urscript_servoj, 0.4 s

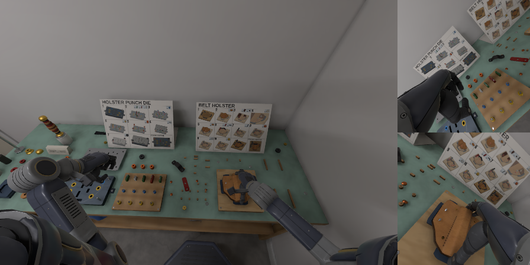R joints 91 36 -128 101 3 -49 48, 408 -180 46, 0 6 -100, 100 2 0, 96, tips 16 -22 118, 21 116 119, 4 114 122, -12 109 121, -28 107 101. L joints 67 12 -20 118 36 -103 -41, 363 368 229, 0 0 -100, -98 19 0, 11, tips 17 -29 106, 17 -65 108, 6 -44 74, -10 -40 66, -22 -39 59. Torso joints 729. Base. Head 3 48. Camera 111 4 769, 67 3 -74, 5 -100 0
servoj([1.5912, 0.6209, -2.2311, 1.7666, 0.0543, -0.8524, 0.8430]) # right
rq_move(0) # right
set_thumb([0.016, -0.022, 0.118]) # right
set_index([0.021, 0.116, 0.119]) # right
set_middle([0.004, 0.114, 0.122]) # right
set_ring([-0.012, 0.109, 0.121]) # right
set_little([-0.028, 0.107, 0.101]) # right
servoj([1.1666, 0.2118, -0.3510, 2.0525, 0.6275, -1.8014, -0.7074]) # left
rq_move(226) # left
set_thumb([0.017, -0.029, 0.106]) # left
set_index([0.017, -0.065, 0.108]) # left
set_middle([0.006, -0.044, 0.074]) # left
set_ring([-0.010, -0.040, 0.066]) # left
set_little([-0.022, -0.039, 0.059]) # left
set_torso([0.729])
set_base([0.000, 0.000, 0.0000])
set_head([0.0519, 0.8375])

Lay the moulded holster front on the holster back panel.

servoj([1.5932, 0.6175, -2.2357, 1.7563, 0.0485, -0.8427, 0.8462]) # right
set_thumb([0.014, -0.015, 0.120]) # right
set_index([0.020, 0.102, 0.124]) # right
set_middle([0.004, 0.108, 0.123]) # right
set_ring([-0.011, 0.110, 0.120]) # right
set_ring([-0.010, -0.041, 0.065]) # left
set_little([-0.021, -0.039, 0.059]) # left
set_base([0.000, 0.000, -0.0001])
set_head([0.0541, 0.8379])
